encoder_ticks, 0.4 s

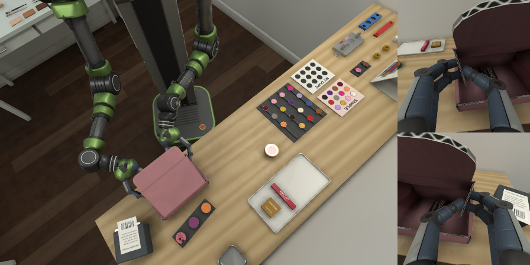R joints 8 14 83 70 -89 14, 674 -111 134, 77 55 -33, 62 -77 14, 1, tips 0 -5 141, 12 17 146, -12 8 145. L joints -35 -6 106 -30 -35 128, 580 50 133, 85 40 -34, 38 -91 -14, 0, tips 0 4 141, 12 -17 146, -12 -9 145. Torso joints 609. Base. Camera 821 146 941, -40 -3 -92, 15 98 -10
2142,2204,2992,2839,1034,2205,1,0,-5,141,12,17,146,-12,8,145,1652,1982,3255,1711,1650,3503,0,0,4,141,12,-17,146,-12,-9,145,609,0,0,2048

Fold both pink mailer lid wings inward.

2167,2190,2873,2934,1075,1967,0,0,2,137,12,-5,138,-12,3,143,1618,1959,3140,1331,1770,3791,0,0,-4,137,12,0,141,-12,-1,141,609,0,0,2048
